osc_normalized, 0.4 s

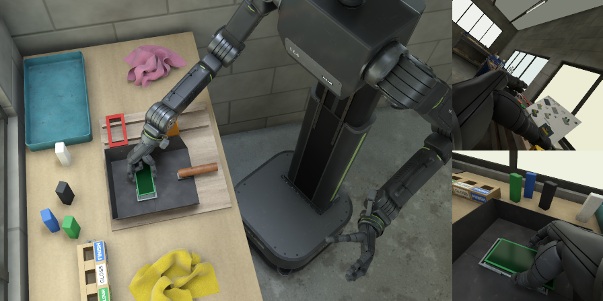R 549 -202 41, 18 47 -86, 89 -46 -7, 32, tips 12 8 104, 12 67 105, 5 38 54, -8 35 48, -18 35 44. L 354 363 242, 94 -35 1, -33 -91 -26, 81, tips 13 10 103, 18 -89 104, 3 -89 105, -11 -90 102, -24 -88 86. Base. Camera 811 451 1344, -34 -37 -86, -77 64 2

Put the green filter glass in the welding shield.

[-0.007, -0.004, 0.002, 0.000, 0.000, 0.000, 0.59, 0.000, 0.000, 0.000, 0.000, 0.000, 0.000, 0.000, 0.000, 0.000, 0.000, 0.000, 0.000, 0.000, 0.000, 0.000, 0.000, 0.000, 0.000, 0.000, 0.000, 0.000, -1.00, 0.000, 0.000, 0.000, 0.000, 0.000, 0.000, 0.000, 0.000, 0.000, 0.000, 0.000, 0.000, 0.000, 0.000, 0.000, 0.000, 0.000, 0.000]
